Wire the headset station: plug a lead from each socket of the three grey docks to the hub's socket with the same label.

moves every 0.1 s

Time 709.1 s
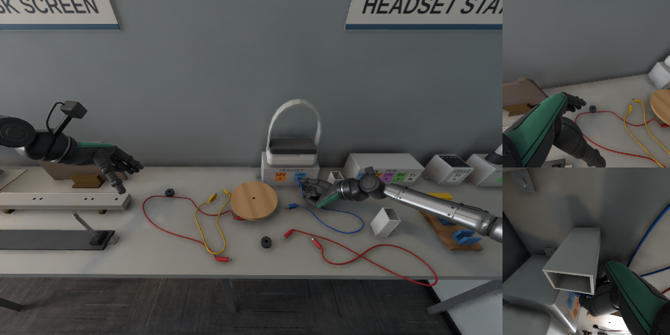C541 R545620366423505563499600490000t513537624i516558626m506544571r490541563l479539557e612560266 L419587339548587489518478404096t515512623i521394624m504394625r487393622l472396602e372538241 E500535

R498494512t505529487i506468484m500500497l501501497
R499494512501501500500t506529487i507466483m500500497r500500497
R499494511m500500497l501501498
Rt506528487m500500497r500500497l500500498
R498494509m500500497r500501497l500500498
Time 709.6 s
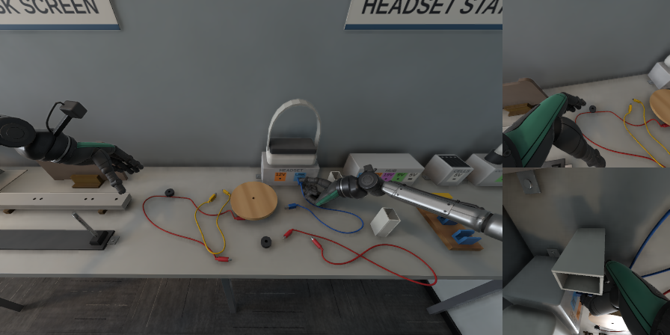C541 R546620368423506564499599489000t512539623i515559627m506544567r490541559l479540554e611560267 L419587339548587489518478404096t515512623i521394624m504394625r487393622l472396602e372538241 E500535

hold
Ri507465482m500500497r499501498l500501498
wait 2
R497494509t508534482i509459477m500501498r500501499
R496493509t508535481i509458475
R496491510t508535480m500501499
R495491510i509457474
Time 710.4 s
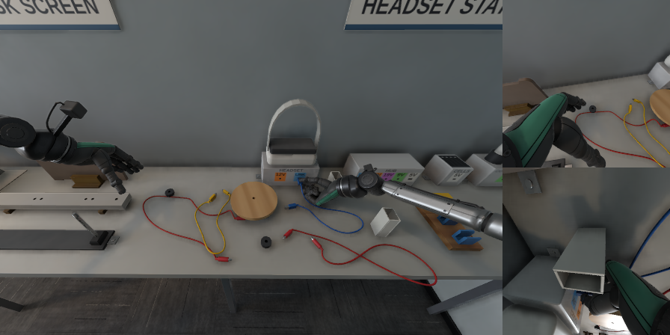C541 R546620368423506564499599489000t512541623i515560627m506545563r490543556l478541551e611560267 L419587339548587489518478404096t515512623i521394624m504394625r487393622l472396602e372538241 E500535

R495491511e497496507
R496492512
hold
hold
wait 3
Rt508529484i509456476
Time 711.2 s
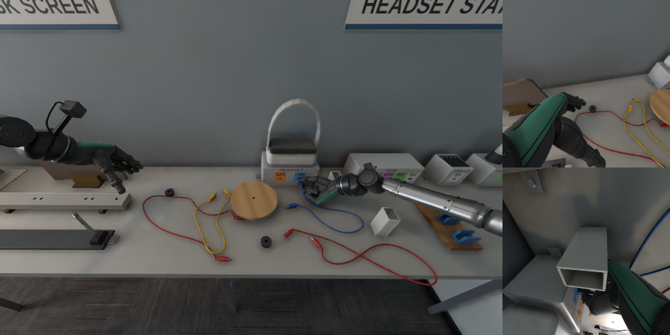C541 R545619368423507563500599489000t511543622i515563627m506545563r490543556l478541551e611559268 L419587339548587489518478404096t515512623i521394624m504394625r487393622l472396602e372538241 E500535

R496493509t508527486i509457478
R496494507i508458479
R496494505t507526487i508459480
R496495502t507525487i508460480
R496495501i508460481
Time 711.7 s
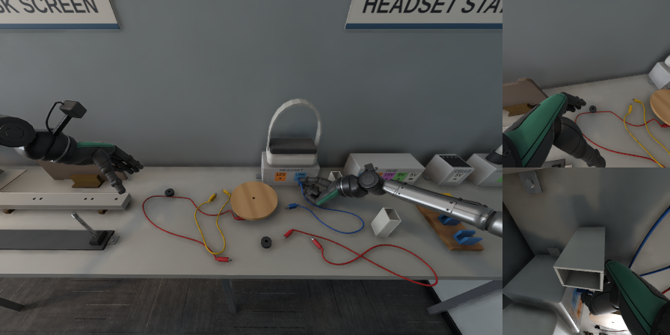C541 R545619367423506564500599489000t513542622i515562627m506545563r490543556l478541551e612558267 L419587339548587489518478404096t515512623i521394624m504394625r487393622l472396602e372538240 E500535

R496495500
R496495500t505525488i507461482
hold
hold
Rt504526487i506463482
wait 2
Rt502514494i503480493
Rt500499500i500499500
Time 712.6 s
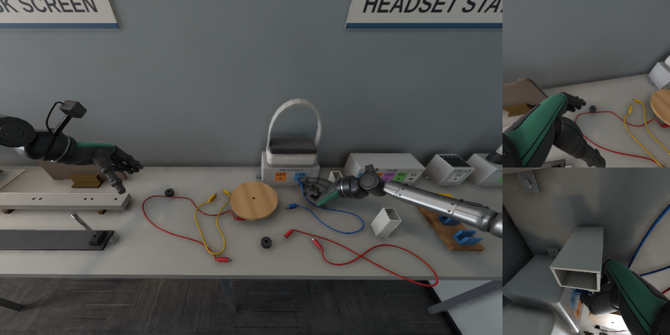C541 R545619366424506564499599490000t514541623i517562627m506545562r490543556l478541551e612558266 L419587339548587489518478404096t515512623i521394624m504394625r487393622l472396602e372538240 E500535

Ri499501500
Rt500498500i499501499
Rt500497500i500500499
Rt500496500i500500499
Rt500491501i499503499m500499504r500500503l500499502
